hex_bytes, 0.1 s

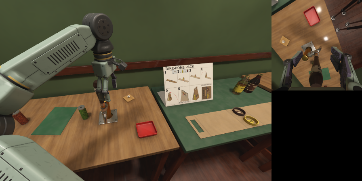R -114 279 369, 0 100 0, -26 0 -97, 85. Base. Camera 1363, 0 60 80, 100 0 0

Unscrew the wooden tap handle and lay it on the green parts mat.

76C80280C7FB7F98264E7800800800
